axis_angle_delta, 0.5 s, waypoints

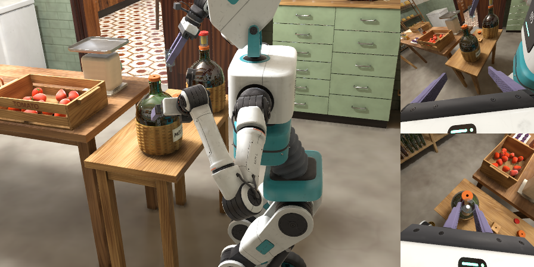R 430 -216 1103, 53 21 -82, 37 -93 1, 37. L 297 215 1060, 43 -71 -55, -88 -45 -11, 128. Base. Camera -104 1563 1693, 21 -87 -45, -98 -21 -5

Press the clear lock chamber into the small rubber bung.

right position: 0.3 0.4 0.3; rotation: 0.95 0.09 -0.31 0.5; gripper: 2.8
left position: 0.0 0.0 0.0
base: 0.0 0.0 0.0
